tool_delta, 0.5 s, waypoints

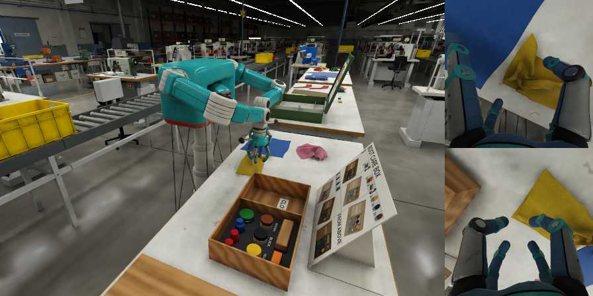R 165 517 960, 1 100 0, 44 0 90, 46, tips 0 -29 123, 29 0 123, 0 30 123, -29 0 123. L 203 520 1167, 1 100 0, 84 -1 -54, 88, tips 0 54 123, 92 0 112, 0 -48 123, -94 0 110. Base. Camera 616, 0 43 90, 100 1 0

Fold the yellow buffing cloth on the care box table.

R500500500500500500499t500500500i500500500m500500500r500500500 L498499510500500523465t500484500i503500496m500522500r498500498 B500500500
